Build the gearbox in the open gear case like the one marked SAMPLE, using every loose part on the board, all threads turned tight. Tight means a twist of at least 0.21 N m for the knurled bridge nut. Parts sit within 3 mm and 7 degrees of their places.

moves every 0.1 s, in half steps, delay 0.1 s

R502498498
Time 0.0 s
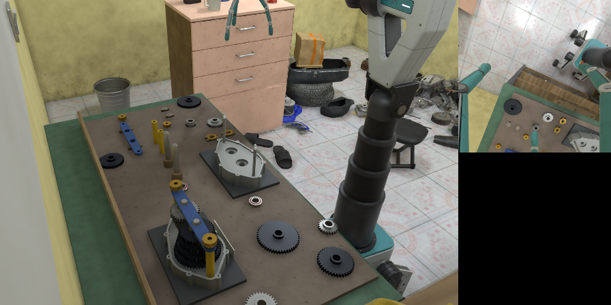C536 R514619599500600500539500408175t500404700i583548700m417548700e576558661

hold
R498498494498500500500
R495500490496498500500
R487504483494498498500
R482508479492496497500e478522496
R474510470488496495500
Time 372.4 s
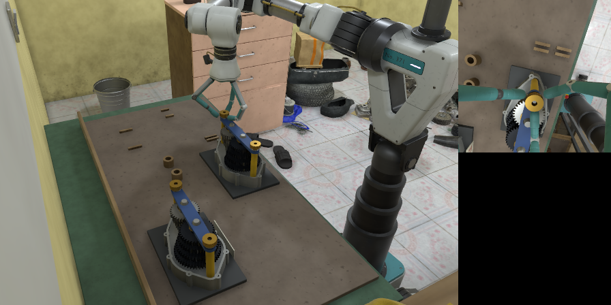C536 R500654497500600500592500539032t500477667i520511668m480511668e515584584

R502496500500360502500
R504496500500360502500
R504496498500360500500
R502498498500360500500e504506506
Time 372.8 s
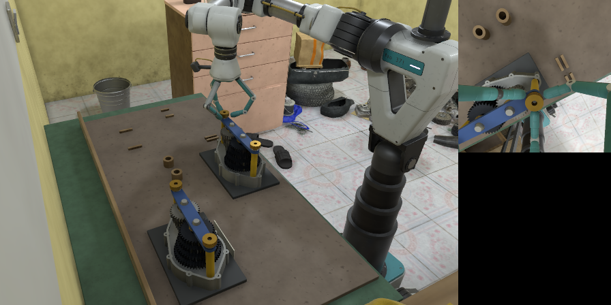C536 R500654497500600500535500594032t500477667i520511668m480511668e516585584

R502498498500362500500
R502498500500362500500
R504498500500360500500e504504504
R502498500500360500500
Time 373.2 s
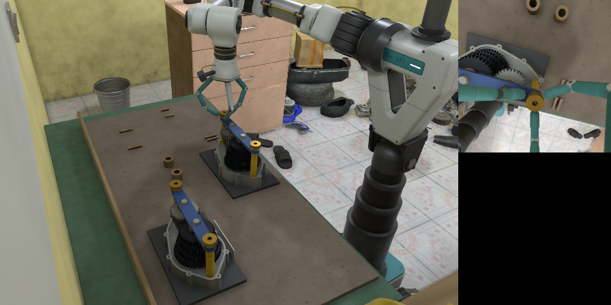C536 R500654497500600500456500590032t500477667i520511668m480511668e515585584

R502496498500360500500
R504498498500360500500
R502498498500360500500e504500504
R502498498500360500500
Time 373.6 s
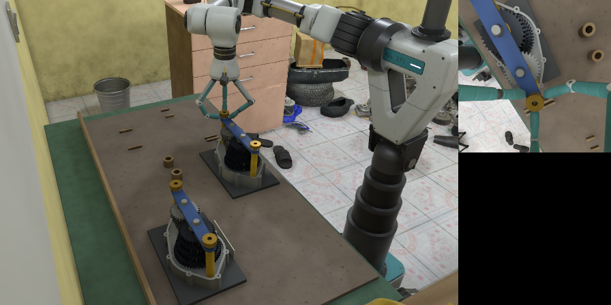C536 R500654497501600500404501529032t500477667i520511668m480511668e515585584

R502496498500362500500
R504496500500362500500
R504498500500362500500
R504498500500360500500e504506506
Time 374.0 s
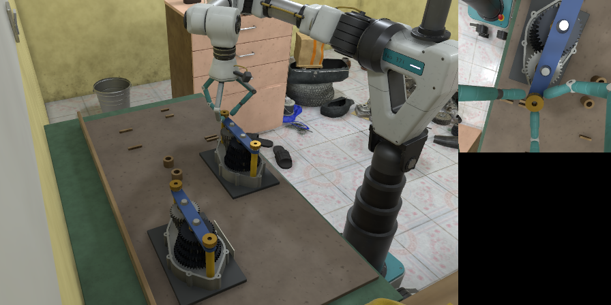C536 R500654497501600500413501451032t500477667i520511668m480512668e515586584

R502498498500368500500
R502496498500406500500
R502498498500448500500
hold
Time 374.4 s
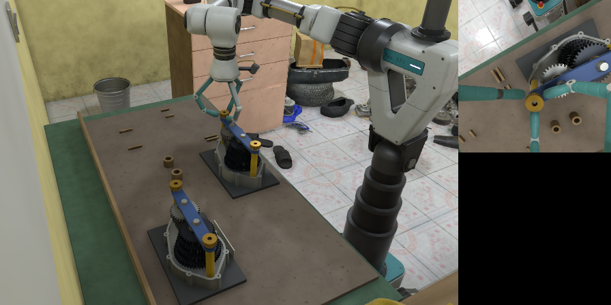C536 R500654497501600500456501410032t500477667i520511668m480511668e515586584

hold
hold
hold
R504496498500504500500t500505500i495498500m504497500
R504496498500508500500
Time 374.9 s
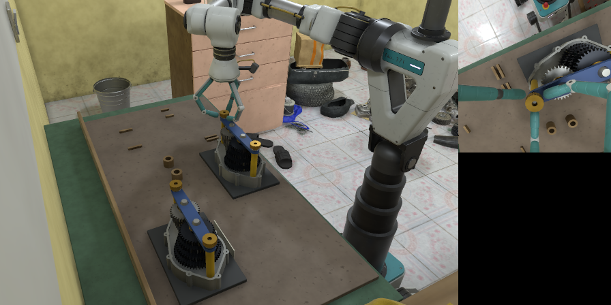C536 R500654497501600500458501409030t500479667i519511668m481511668e515586584

R504496498500526500500t500505500i495497500m504497500
R502498500500550500500t500501500i500499500m501500500
R502498500500584500500t500510494i488493493m512493493e507496509
R502498500500612500500t500520486i477488483m523486483
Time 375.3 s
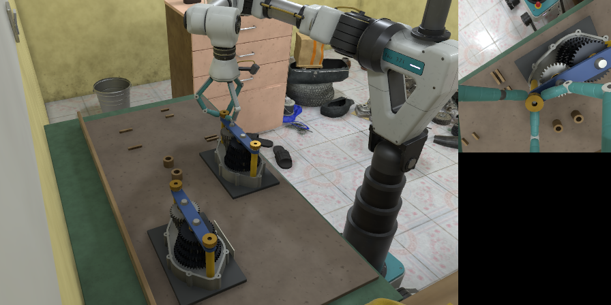C536 R500654497501600500437501423023t500482667i516508668m485510667e515586584

R502498498500630502500t500526480i469483475m530482476
R502496498500638502500t500525482i469484477m528482478
R502494498500640500500t500523484i470484479m528482480
R502494498500640500500t500523485m527482480e506498506
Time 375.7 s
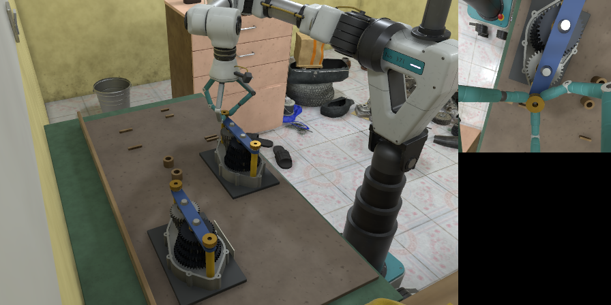C536 R500655497500600500401500489020t500485665i515508666m486509665e515586584

R502494498500640500500i470485479
R502492498500640500500
R502494500500640500500
R502494500500640500500e506498506
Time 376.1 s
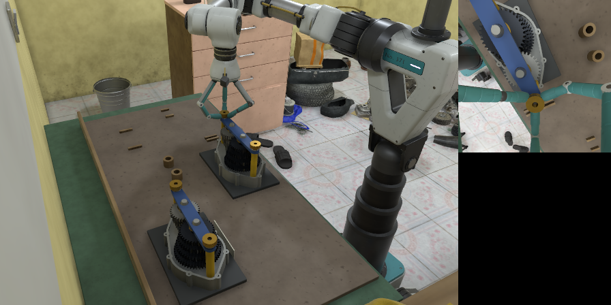C536 R500655497500600500424500565020t500485665i514508666m486509665e515585584

R502494500500640500500
R504492500500640500500
R504492500500634500500
R504494500500626500500e505498508
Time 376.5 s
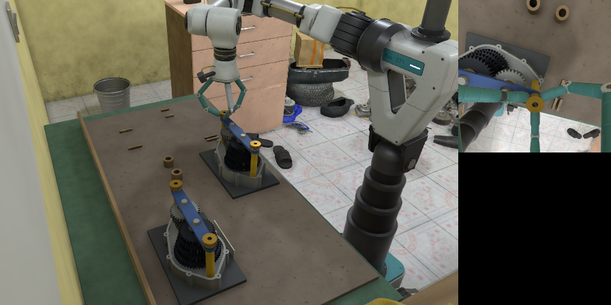C536 R500655497500600500494500600020t500485665i515508666m486509665e515585584

R504494500500612500500
R504492500500598500500
R504492500500582500500
R504492500500568502500
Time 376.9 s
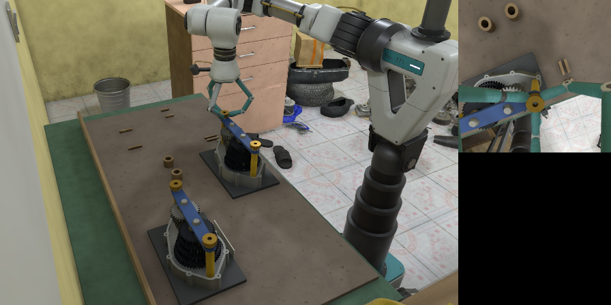C536 R500655497500600500552500586020t500485665i516507666m487510665e515584584

R504494500500556502500i468487479m526480480
R504494500500546502500
R504492500498530500500
R504492500498516500500i467488478m525478480
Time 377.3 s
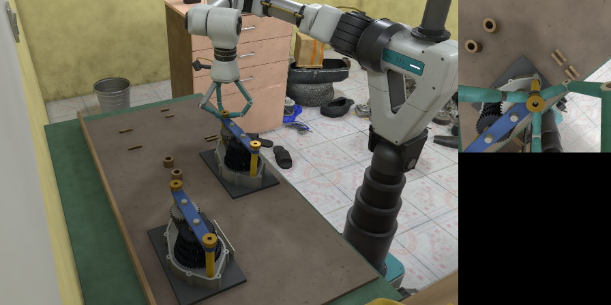C536 R500655497500600500574500568020t500485665i516506666m488511665e515584584

hold
hold
Ri466489478m524477480
hold
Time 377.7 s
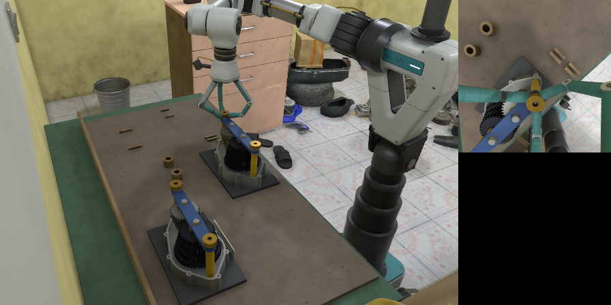C536 R500655497500600500575500566020t500485665i516506666m488511665e515585584

R504494500500504500500
R504494500500508500500
R504492500500512500500i466490478
R504492500500514500500
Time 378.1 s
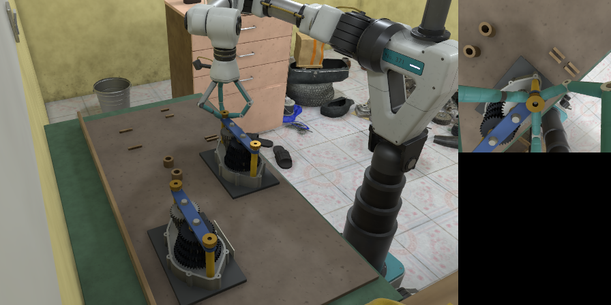C536 R500655497500600500577500564020t500484665i516507666m487510665e515584584

R504492500500516502500e506496506
R504494500500516502500m524477479e506496506
R506494500500512502500
hold
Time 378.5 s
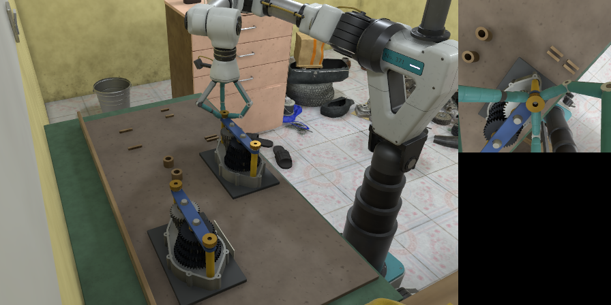C536 R500655497499600500582500558020t500484665i516507666m487510665e515584584

Rt500523485i466491477m524476479
hold
hold
Rt500512493i481494490m514488491
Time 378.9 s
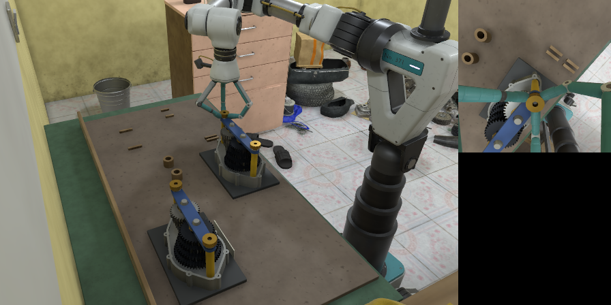C536 R500655497500600500582500557020t500484665i515507666m487510665e515584584

Rt500501500i499499501m501500501
Rt500499500i500500501
R504494500t500499500i500501500m499500500
R502496500500502500500t500499499i500501499m499500499
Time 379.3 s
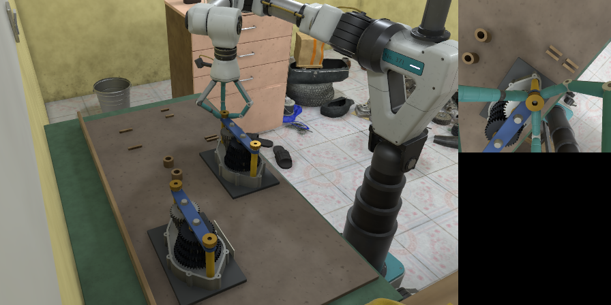C536 R500654497499600500582500557024t500481666i518507668m486511667e515583584

Rt500499499i501502499m498501499
Rt500495499i504504499m494502499
Rt500494501i504504500m493502500
Ri502503501m495501501
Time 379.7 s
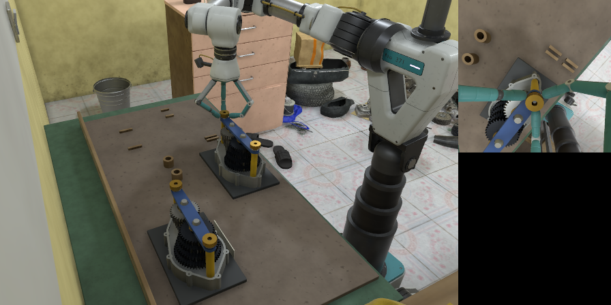C536 R500654497500600500583500556034t500476665i521511667m480513666e515583584

Rt500499502m499500501
R504488498t500501501m500499501
R504470498
R508444501
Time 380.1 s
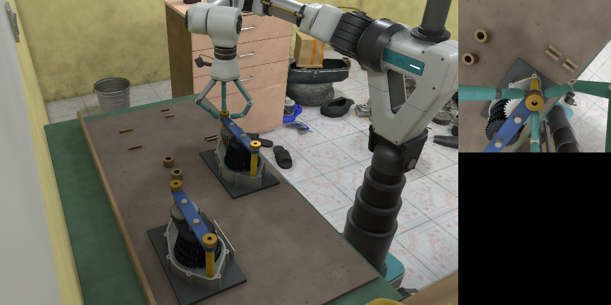C536 R500653497500600500583500556036t500476667i521512668m479512667e515583584

R518416505
R535396513
R557388520
R570394527500500500500e524480524
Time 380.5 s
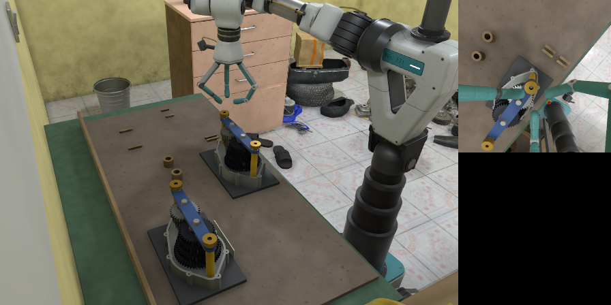C536 R505638499499600500583501556036t500476667i521512668m479512668e517580585

R570406527
R560424523
R545444516
R529464510
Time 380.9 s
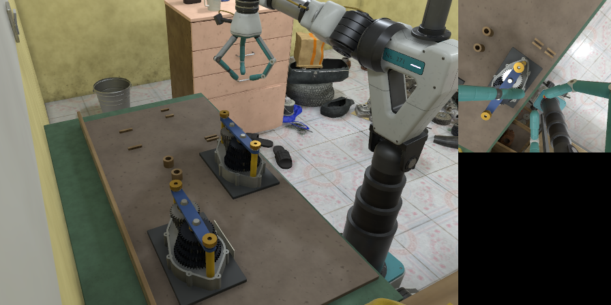C536 R515624503499600500583501556036t500476667i521512668m479512668e520577588

hold
hold
hold
hold
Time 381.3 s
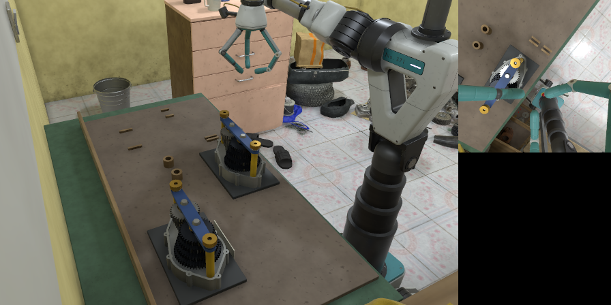C536 R516622504499600500583500556036t500476667i521512668m479512668e520576588

hold
hold
hold
hold
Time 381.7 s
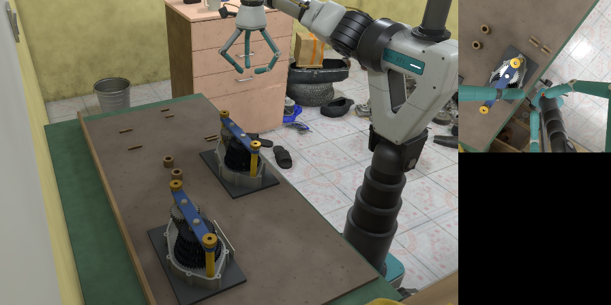C536 R516622504500600500583500556036t500476667i521512668m479512668e520576588

hold
hold
hold
hold
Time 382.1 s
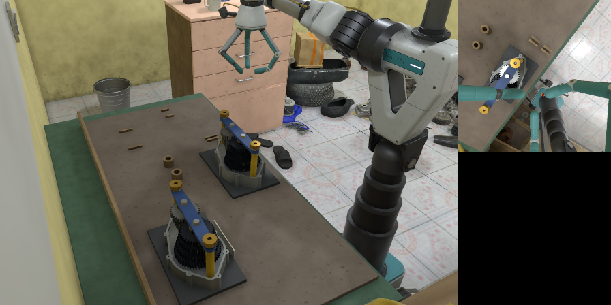C536 R516622504500600500583500556036t500476667i521512668m479512668e520576588

done
